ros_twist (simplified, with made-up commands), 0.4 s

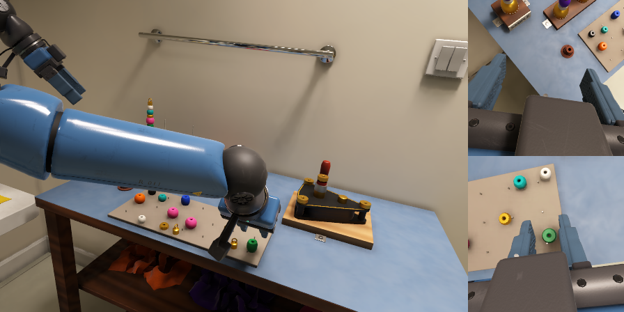R 413 -413 65, 64 4 -77, 5 -100 0, 32. L 464 120 239, 45 -45 -77, -70 -71 0, 94. Camera -67 -547 399, 86 35 -36, 41 -91 10

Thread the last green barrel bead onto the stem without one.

right_twist: {linear: {x: 0.000, y: 0.002, z: -0.046}, angular: {x: 0.00, y: 0.00, z: 0.00}}
right_gripper: {position: 0.032}
left_twist: {linear: {x: 0.000, y: 0.000, z: 0.000}, angular: {x: 0.00, y: 0.00, z: 0.00}}
left_gripper: {position: 0.094}
